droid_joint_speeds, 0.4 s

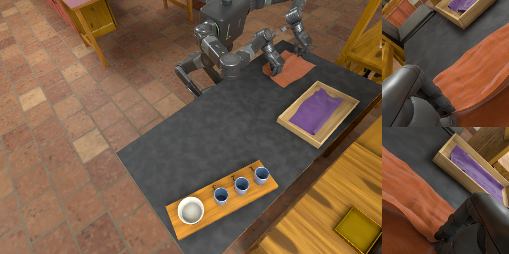R joints 101 31 -92 127 -128 96 -80, 453 -65 37, 7 0 -100, 99 -9 7, 0, tips 14 32 124, 21 43 123, 4 44 124, -13 47 122, -28 49 109. L joints 101 53 -92 126 54 -70 67, 487 151 36, 7 -2 -100, -97 22 -7, 0, tips 15 -30 124, 19 -44 123, 5 -43 124, -13 -47 122, -27 -49 109. Torso joints 196. Base. Camera 798 -1044 892, -45 37 -81, 74 67 -10

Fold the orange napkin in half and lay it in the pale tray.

[0.04, 0.00, 0.04, -0.02, 0.07, 0.02, -0.03, 1.00, 0.000, 0.000, 0.000, 0.000, 0.000, 0.000, 0.000, 0.000, 0.000, 0.000, 0.000, 0.000, 0.000, 0.000, 0.000, 0.07, 0.00, -0.01, -0.01, 0.08, -0.01, -0.02, 1.00, 0.000, 0.000, 0.000, 0.000, 0.000, 0.000, 0.000, 0.000, 0.000, 0.000, 0.000, 0.000, 0.000, 0.000, 0.000, 0.007, 0.000, 0.000, 0.000]
